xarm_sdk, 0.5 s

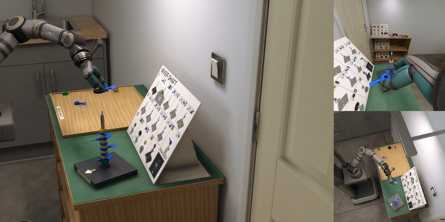R 492 -300 241, 59 -31 -74, -47 -88 0, 11, tips 14 23 105, 13 55 106, 6 37 57. Base. Camera 212 -1771 760, 30 87 -38, 94 -33 0
arm.set_servo_cartesian([492.0, -300.4, 240.8, -179.9, -41.9, -28.0])
arm.set_gripper_position(112)
arm.move_thumb(13.7, 22.7, 105.0)
arm.move_index(12.8, 55.2, 105.8)
arm.move_middle(5.7, 36.8, 57.0)
base.move(0.0, 0.0, 0.0)

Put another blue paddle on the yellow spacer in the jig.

arm.set_servo_cartesian([443.1, -418.0, 244.7, -180.2, -42.4, -32.2])
arm.set_gripper_position(0)
arm.move_thumb(13.4, 28.9, 103.6)
arm.move_index(13.1, 48.8, 104.0)
arm.move_middle(5.7, 36.8, 57.1)
base.move(0.1, 0.1, 0.0)
